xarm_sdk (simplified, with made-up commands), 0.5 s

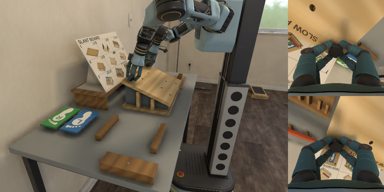R 397 -123 182, 34 -6 -94, -24 96 -15, 17, tips 20 -16 130, 19 17 130, -19 17 131, -19 -16 131. L 448 163 180, 34 -6 -94, -41 89 -21, 15, tips 19 16 130, 19 -15 130, -19 -15 130, -19 17 130. Base. Camera 249 1072 499, 13 -90 -42, -99 -15 0
right.set_servo_cartesian([397.1, -123.2, 181.7, -171.1, 18.1, -163.1])
right.set_gripper_position(132)
right.move_thumb(19.7, -16.3, 130.0)
right.move_index(18.6, 17.2, 130.4)
right.move_middle(-18.6, 17.5, 131.0)
right.move_ring(-18.6, -15.6, 130.7)
left.set_servo_cartesian([448.5, 162.6, 179.7, -167.6, 15.9, -151.7])
left.set_gripper_position(113)
left.move_thumb(19.4, 15.6, 129.9)
left.move_index(18.6, -15.4, 130.2)
left.move_middle(-18.6, -15.2, 130.0)
left.move_ring(-18.6, 17.0, 130.3)
base.move(0.0, 0.0, 0.0)

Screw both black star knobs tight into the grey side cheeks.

right.set_servo_cartesian([396.8, -123.1, 183.3, -159.8, 0.9, -101.8])
right.set_gripper_position(255)
right.move_thumb(18.7, -24.3, 130.0)
right.move_index(18.6, 25.0, 130.5)
right.move_middle(-18.6, 25.0, 130.9)
right.move_ring(-18.6, -24.3, 130.7)
left.set_servo_cartesian([447.2, 162.6, 181.8, -160.3, -4.0, -89.5])
left.set_gripper_position(263)
left.move_thumb(18.2, 24.2, 131.2)
left.move_index(18.6, -25.4, 131.4)
left.move_middle(-18.6, -25.0, 131.1)
left.move_ring(-18.6, 25.3, 131.4)
base.move(0.1, 0.2, 0.0)
